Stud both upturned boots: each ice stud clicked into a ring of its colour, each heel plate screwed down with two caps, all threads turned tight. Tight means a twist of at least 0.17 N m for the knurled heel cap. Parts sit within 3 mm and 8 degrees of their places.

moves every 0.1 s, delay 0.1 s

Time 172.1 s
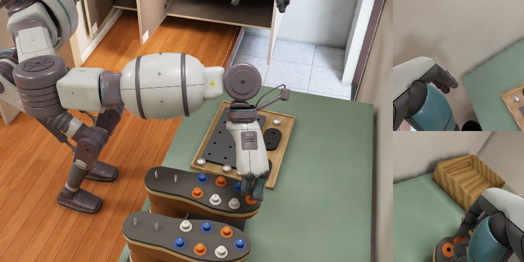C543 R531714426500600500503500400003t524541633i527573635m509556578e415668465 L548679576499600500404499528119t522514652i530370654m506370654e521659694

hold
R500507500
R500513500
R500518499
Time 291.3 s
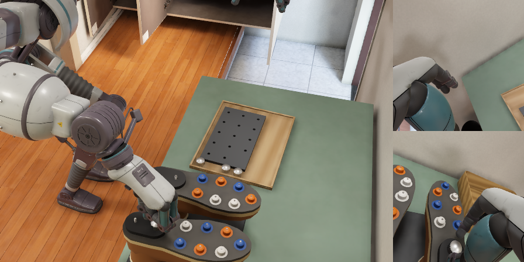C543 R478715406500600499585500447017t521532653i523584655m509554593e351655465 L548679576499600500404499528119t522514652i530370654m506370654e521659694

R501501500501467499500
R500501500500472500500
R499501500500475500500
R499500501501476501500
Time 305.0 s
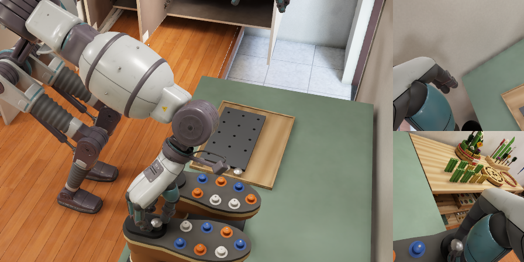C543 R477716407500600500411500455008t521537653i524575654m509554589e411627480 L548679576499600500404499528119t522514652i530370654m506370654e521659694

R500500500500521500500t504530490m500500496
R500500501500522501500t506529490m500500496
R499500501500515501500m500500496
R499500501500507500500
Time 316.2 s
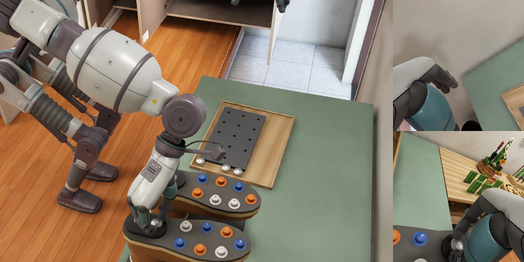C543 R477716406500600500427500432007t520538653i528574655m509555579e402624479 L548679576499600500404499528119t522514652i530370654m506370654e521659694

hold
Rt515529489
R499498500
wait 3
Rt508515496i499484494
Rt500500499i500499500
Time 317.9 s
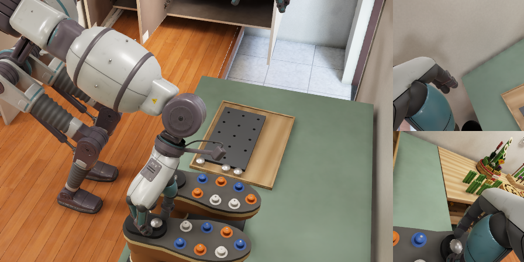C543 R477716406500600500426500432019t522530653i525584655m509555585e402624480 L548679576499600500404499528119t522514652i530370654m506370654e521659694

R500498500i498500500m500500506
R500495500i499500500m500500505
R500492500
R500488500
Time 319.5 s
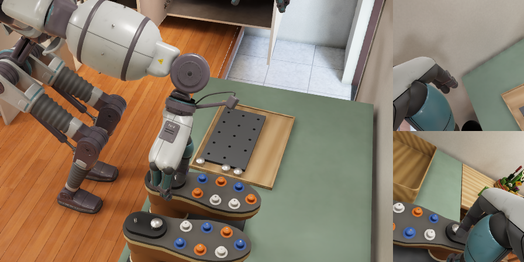C543 R490704424500600499455499411019t522531653i523585655m509555592e395618482 L548679576499600500404499528119t522514652i530370654m506370654e521659694

R521501531500483499500
R522502530501483499500
R522502530501482500500e497505495
R521502530500482500500e496511491
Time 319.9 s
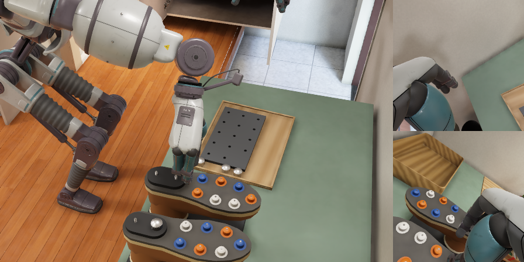C543 R499704437500600500479499402019t522531653i523585655m509555592e395617483 L548679576499600500404499528119t522514652i530370654m506370654e521659694

R521502530500482499500
R521502530501483499500
R521501530501483500500
R521502530501482500500
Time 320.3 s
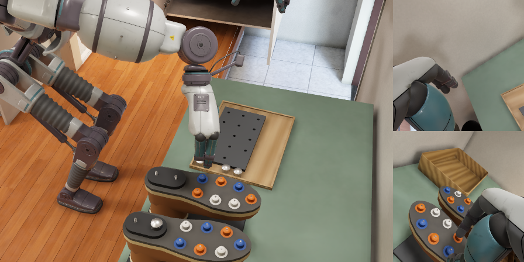C543 R508705449500600500505500400019t522531653i523585655m509555592e395619482 L548679576499600500404499528119t522514652i530370654m506370654e521659694

R521503529500482499500
R519504526500482499500
R516506523501483499500
R515509521501483499500
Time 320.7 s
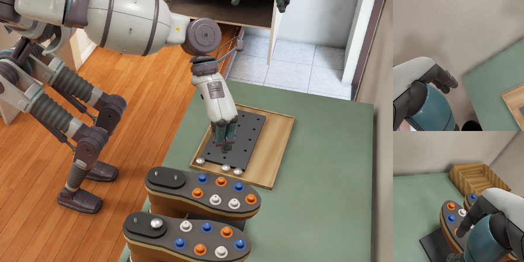C543 R517707461500600499531499405019t522531653i523585655m509555592e397620481 L548679576499600500404499528119t522514652i530370654m506370654e521659694

R514513520500483500500
R514518520500482500500
R514524519501482499500
R512529516501482499500
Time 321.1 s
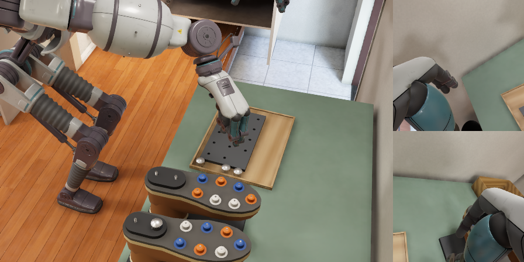C543 R523713470499600499554500416019t522531653i523585655m509555592e399624479 L548679576499600500404499528119t522514652i530370654m506370654e521659694

R509533512501483499500
R508534510500483499500
R507536509500482499500
R506536508501482500500
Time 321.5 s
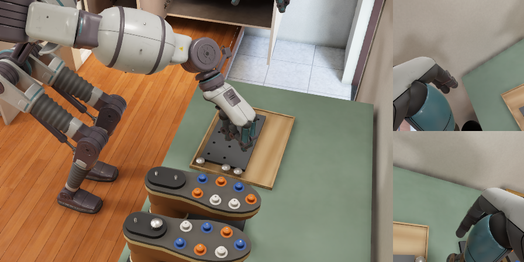C543 R527726475500600499574499433019t522531653i523585655m509555592e401631475 L548679576499600500404499528119t522514652i530370654m506370654e521659694

R505537508501482500500
R506535507500483499500
R505533506500485499500
R504526505501488499500
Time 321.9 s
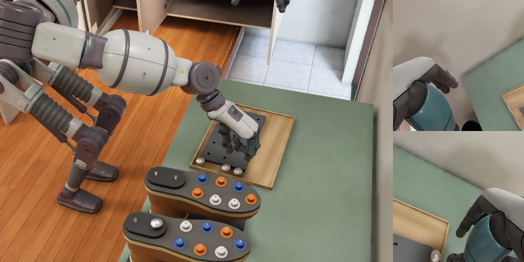C543 R530741479500600499589500454019t522531653i523585655m509555592e403639471 L548679576499600500404499528119t522514652i530370654m506370654e521659694

R503518503501492500500
R501509502501495500500
R500503501
hold
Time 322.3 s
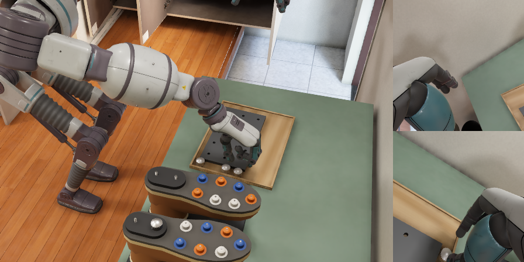C543 R531748480500600500593500464019t522531653i523585655m509555592e404641470 L548679576499600500404499528119t522514652i530370654m506370654e521659694

hold
hold
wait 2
R501501500
hold
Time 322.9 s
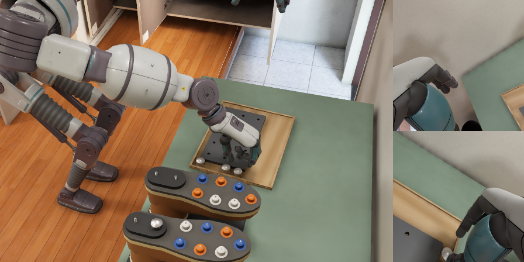C543 R531748480500600501593500464019t522531653i523585655m509555592e405642470 L548679576499600500404499528119t522514652i530370654m506370654e521659694

hold
hold
R500505498
R501511496
R501515494
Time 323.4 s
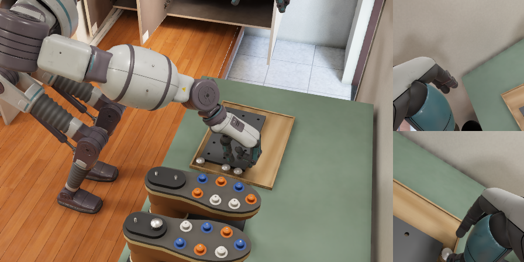C543 R531749480500600500593500464019t522531653i523585655m509555592e405643470 L548679576499600500404499528119t522514652i530370654m506370654e521659694

R502515494
R501513496
R501509499
R502505501
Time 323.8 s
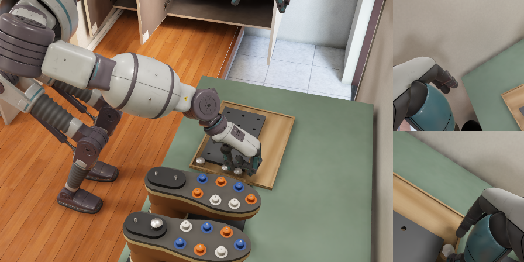C543 R532755478500600501593500464019t522531653i523585655m509555592e407645470 L548679576499600500404499528119t522514652i530370654m506370654e521659694

R504503502
R506503502
R506504502
R505505502
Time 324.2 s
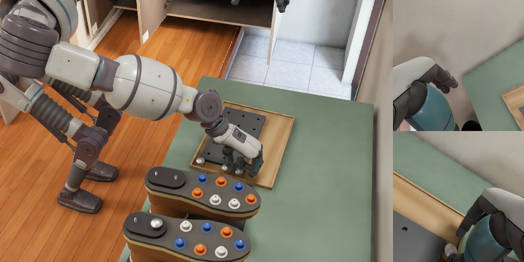C543 R533756479500600501593500464019t521530653i523585655m509555592e410645470 L548678576499600500404499528119t522514652i530370654m506370654e521659694

R503506501t501501501
R502507500t502502501
R502508500t503503501
hold
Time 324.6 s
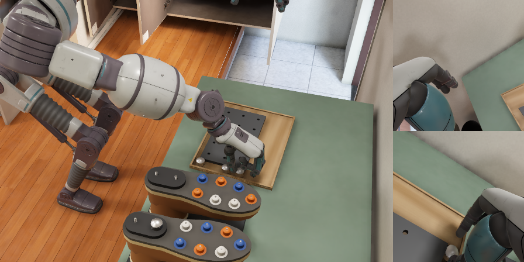C543 R534756479500600501593501464021t519529653i523585655m509555592e411645471 L548678576499600500404499528119t522514652i530370654m506370654e521659694

Rt505504500
Rt506505500
hold
R501507499t507505500
R500505499t507506500
R499502499t507506500
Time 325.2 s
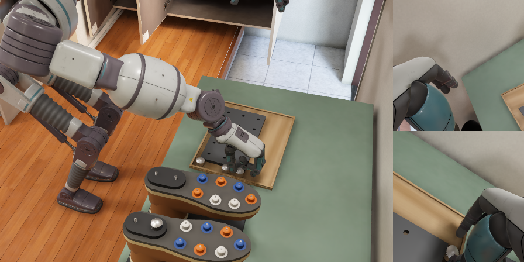C543 R534756479499600501593501464020t519529653i523585655m509555592e411645471 L548678576499600500404499528119t522514652i530370654m506370654e521659694

R499500499t507506500
R500499500
R502500501t505504499
R503500501t502502499
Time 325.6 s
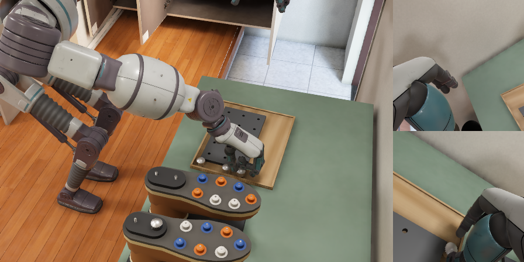C543 R534756479500600501593501464015t525534654i523585655m509555592e410645470 L548679576499600500404499528119t522514652i530370654m506370654e521659694

R504500499t500500499
R505500499t499499500
R504501499t496497501
R503501499t496496501
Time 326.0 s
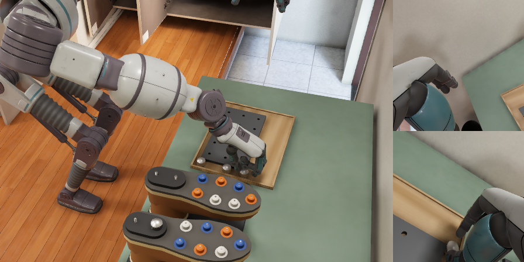C543 R536756479500600501593500464015t525535653i523585655m509555592e412645471 L548679576499600500404499528119t522514652i530370654m506370654e521659694

Rt496497500
R499501500
R497502501
R496504501
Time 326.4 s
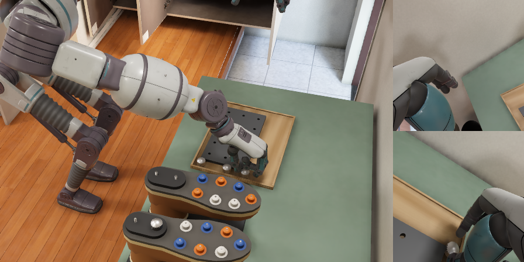C543 R536757479500600501593500464018t521531653i523585655m509555592e412645471 L548679576499600500404499528119t522514652i530370654m506370654e521659694

R497505501
R499505500
R500503500
hold
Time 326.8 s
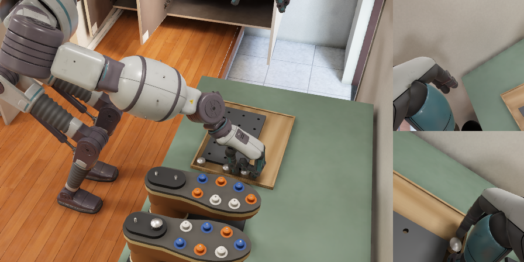C543 R535758479500600500593500464018t521531653i523585655m509555592e412646470 L548679576499600500404499528119t522514652i530370654m506370654e521659694

hold
R501501501
R502501502t501502500i500498500
Rt500505500i500495500
hold
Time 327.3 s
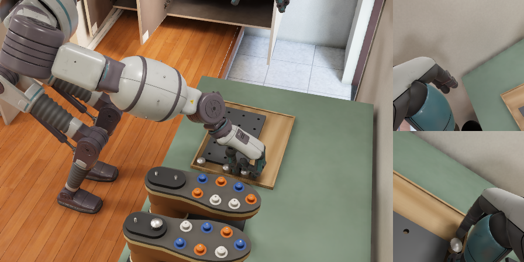C543 R535758480500600500593500464017t521532653i523584655m509555592e412646471 L548679576499600500404499528119t522514652i530370654m506370654e521659694

R500502500t500504500i501494500
Rt500504500i501494500
Ri501494500
Rt500501500
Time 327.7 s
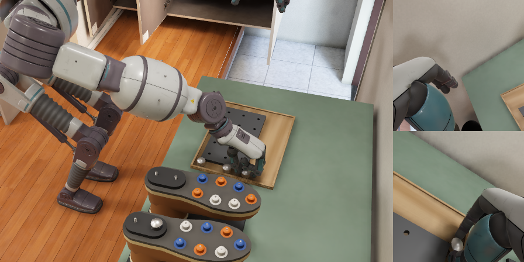C543 R536758480500600500593500464010t521537653i523580656m509555592e412646471 L548679576499600500404499528119t522514652i530370654m506370654e521659694

Rt501504499i501493498
Rt501509497i502488496m500500496
Rt501514496i502485495
Ri502487496
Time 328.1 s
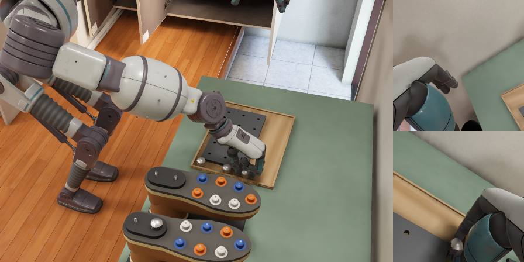C543 R536758480500600500593500464008t521537653i524577655m509555590e412646471 L548679576499600500404499528119t522514652i530370654m506370654e521659694

Rt501514496i502487496m500500496
Rm500500496
R500501500m500500496
R500496500m500500496
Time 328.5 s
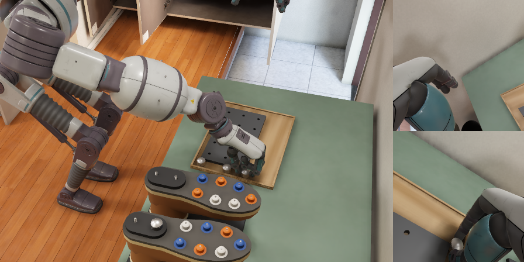C543 R536758480500600500593500464007t521538653i524577655m509555585e412646471 L548679576499600500404499528119t522514652i530370654m506370654e521659694

R499490500
R499479499500499500500m500500496
R497470497500497500500
R494459494499492500500m500501497
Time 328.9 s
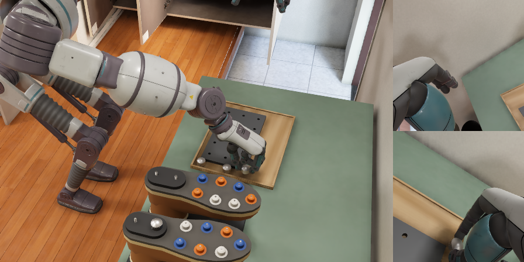C543 R535751479500600500594500466008t521538653i524577655m509555581e409643471 L548679576499600500404499528119t522514652i530370654m506370654e521659694

R490453490500486500500
R488449488500484500500
R487449487500483500500
R487449486500483500500
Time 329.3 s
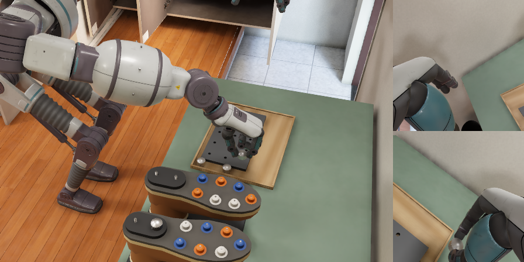C543 R530730475501600499599499487008t521538653i524577655m509556579e394643468 L548679576499600500404499528119t522514652i530370654m506370654e521659694

R486451484500483501500
R481456480501483501500
R477462476501483501500
R474473472500483500500
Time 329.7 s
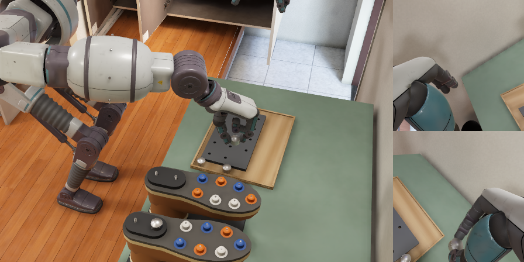C543 R523711467501600500599499512008t521538653i524577655m509556579e383650464 L548679576499600500404499528119t522514652i530370654m506370654e521659694

R472483470500483500500
R468492466500483501500
R465497463500483502500
R463499461500483501500
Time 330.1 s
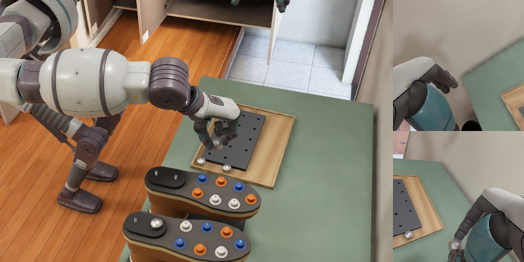C543 R509706453501600500593499536008t521538653i524577655m509556579e375660461 L548679576499600500404499528119t522514652i530370654m506370654e521659694

R462500460500484501500
R462500460500484501500
R462500460500483502500
R462500460500483502500
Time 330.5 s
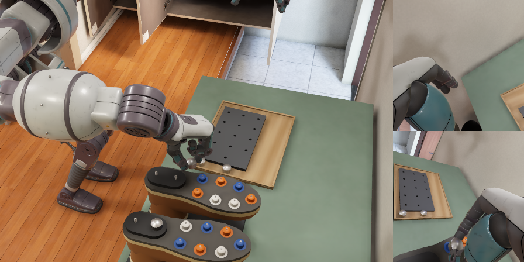C543 R493705437501600500582499557008t521538653i524577655m509556579e371666459 L548679576499600500404499528119t522514652i530370654m506370654e521659694

R463499460500484502500
R462499460499484502500
R463499461499483502500
R465500463499485502500
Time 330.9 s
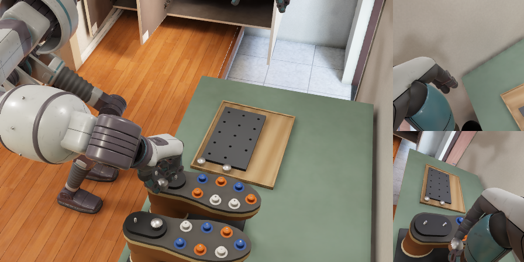C543 R477705421501600500566499575008t521538653i524577655m509556579e372666459 L548679576499600500404499528119t522514652i530370654m506370654e521659694

R470500468500487502500
R478500477500490502500
R486500485499494502500
R493501493499497502500
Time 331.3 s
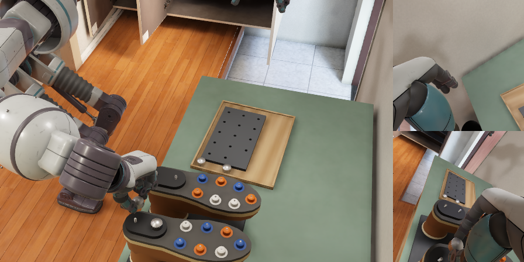C543 R468704411501600501554499584008t521538653i524577655m509556579e377665459 L548679576499600500404499528119t522514652i530370654m506370654e521659694

Rt503513496m500500499
R500500500
hold
R500500500500502500500
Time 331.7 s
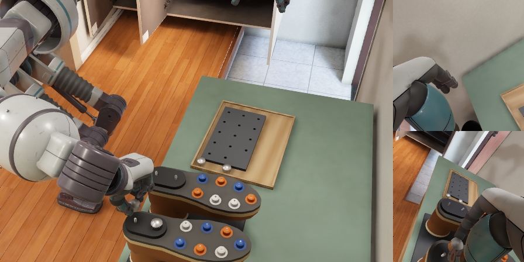C543 R467704410500600500553500585008t523538652i524577655m509556578e378664459 L548679576499600500404499528119t522514652i530370654m506370654e521659694

R500500499500510500500
R499500499500519500500
R498500499500527500500
R499500499500532499500
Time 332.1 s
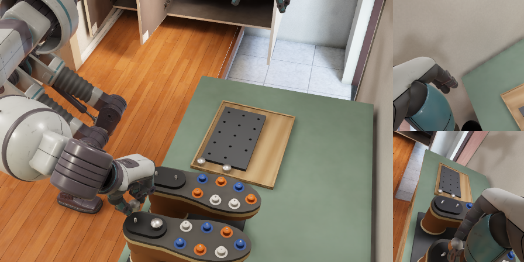C543 R467704410499600500572501569008t523538652i524577655m509556578e369669459 L548679576499600500404499528119t522514652i530370654m506370654e521659694

R500500500500530499500t501513497
R500499500500524499500
R501499500500514499500
hold
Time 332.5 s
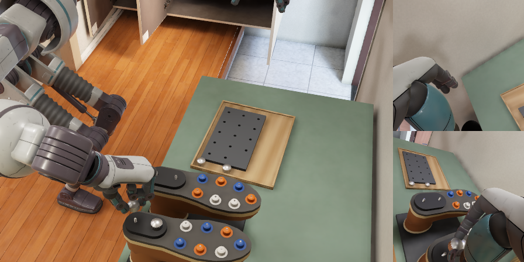C543 R467704410500600500591500541008t523538653i524577655m509556578e358678459 L548679576499600500404499528119t522514652i530370654m506370654e521659694

hold
hold
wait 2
R499505500
R499511500
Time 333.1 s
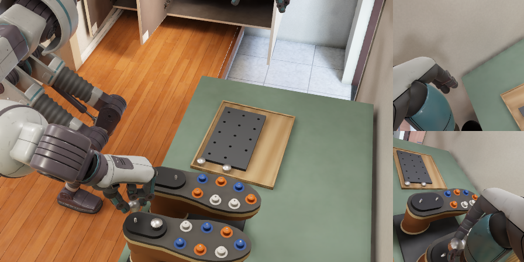C543 R467704410500600500592500540008t523538653i524577655m509556578e358679459 L548679576499600500404499528119t522514652i530370654m506370654e521659694

R498517499
R498519499
R499516499
R500511500
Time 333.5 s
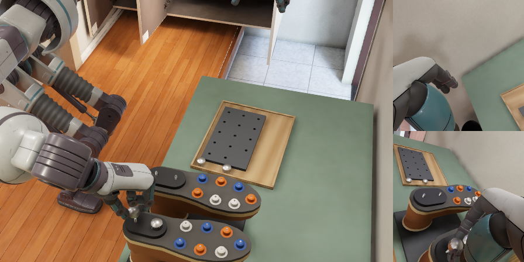C543 R466711409500600500592500540008t523538653i524577655m509556578e356682459 L548679576499600500404499528119t522514652i530370654m506370654e521659694

R500507500t500513496
R500506500
hold
hold
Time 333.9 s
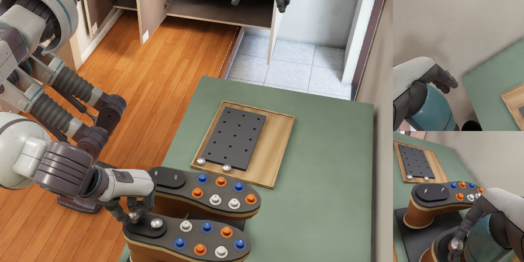C543 R466714409500600500592500540008t522538652i524577655m509556578e356683459 L548679576499600500404499528119t522514652i530370654m506370654e521659694

hold
hold
R499501500
R499503500
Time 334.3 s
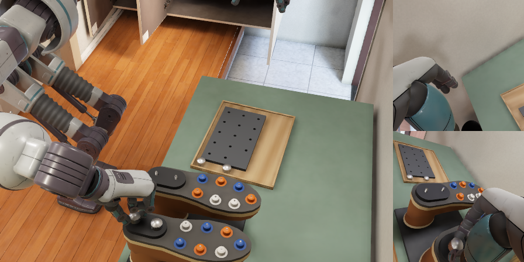C543 R466714409500600500592500540008t522538652i524577655m509556578e356683459 L548679576499600500404499528119t522514652i530370654m506370654e521659694

R500504500
R500504500500503500500
R500503500500515500500
R499501499500529500500
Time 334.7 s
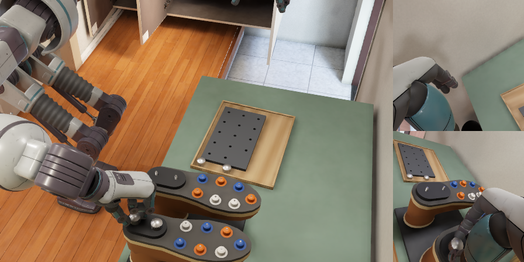C543 R466716410500600500593500537008t521538652i524577655m509556578e354687459 L548679576499600500404499528119t522514652i530370654m506370654e521659694

R498501499500539500500
R498501499500544500500e481537506
R499501500500547500500
R499501500500547500500
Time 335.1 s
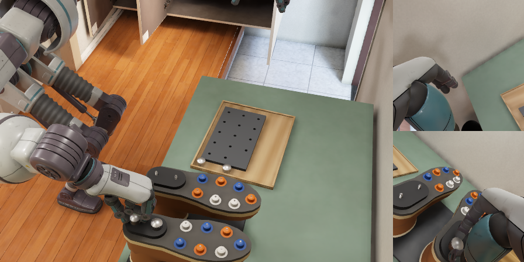C543 R466716409500600501598501480008t521539652i524577655m509556578e346701461 L548679576499600500404499528119t522514652i530370654m506370654e521659694

R499500500500547499500
R499500500500547500500
R499501500499547501500
R500501501499548501500
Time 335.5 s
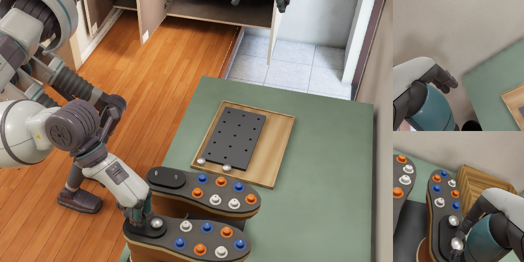C543 R466716410501600501563500422008t522538652i524577655m509556578e346701461 L548679576499600500404499528119t522514652i530370654m506370654e521659694

R500500501500550501500
R500500501500551501500
R500500501500552501500
R500500501500554501500e543445498
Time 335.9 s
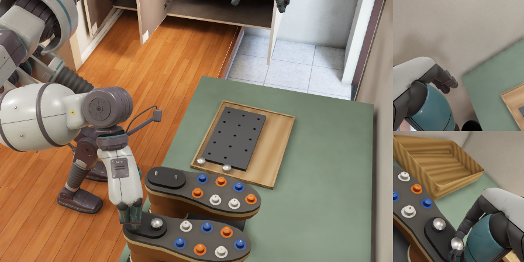C543 R465716410501600500495500400008t521538652i524577655m509556578e357682459 L548679576499600500404499528119t522514652i530370654m506370654e521659694

R500500500500555501500
R501501501501556501500e556450505
R502501501501556501500e558443512
R501501500501556501500e560442518
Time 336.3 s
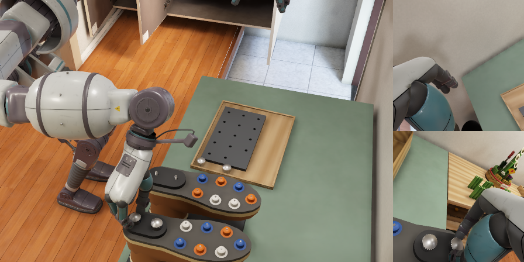C543 R465716410501600500424501435008t521538652i524576654m509556578e379660460 L548679576499600500404499528119t522514652i530370654m506370654e521659694

R500501500501556501500e560449522
R501501500500555501500e559460524
R501500499500554500500e554475521
R501500499501547500500t503514497e540493514
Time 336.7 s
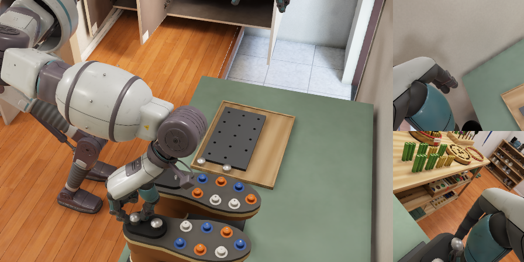C543 R466716410499600499401499510008t521538652i524576654m509556578e403643469 L548679576499600500404499528119t522514652i530370654m506370654e521659694

R501500499501533500500e527500508
R500501500501523500500e524492512
R500501500501519499500e530483520
R500500500500514499500e527485518
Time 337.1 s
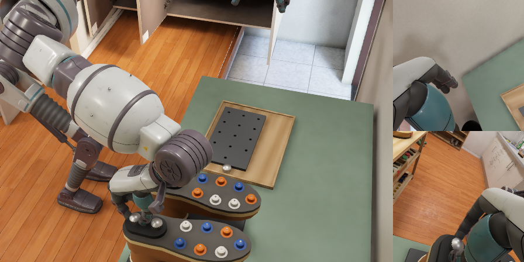C543 R466716410499600500416499555008t521538653i524576654m509556578e416640475 L548678576499600500404499528119t522514652i530370654m506370654e521659694

hold
hold
hold
hold
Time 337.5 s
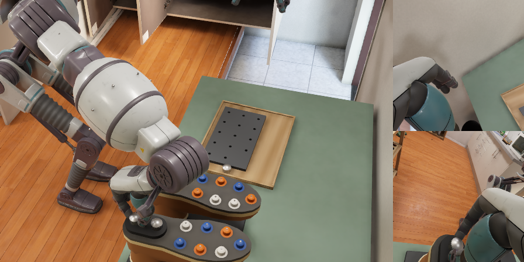C543 R466716410500600500421500562008t521538653i524576655m509556578e419638477 L548679576499600500404499528119t522514652i530370654m506370654e521659694

R500500499t502507498i501494498
R500499499t501500500i501500500
R499499500t500499500i500501500
R497499501500498500500
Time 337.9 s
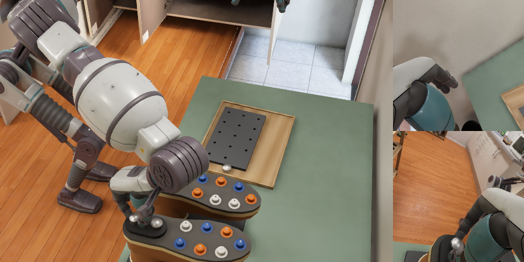C543 R466716410500600500421500562010t521537653i524578655m509556578e419638477 L548679576499600500404499528119t522514652i530370654m506370654e521659694

R497499501500487500500t500499500i499500500e497488505
R498499501500473500500i500501500
R499498501500459500500t501498500i500504500
R499498500499451500500
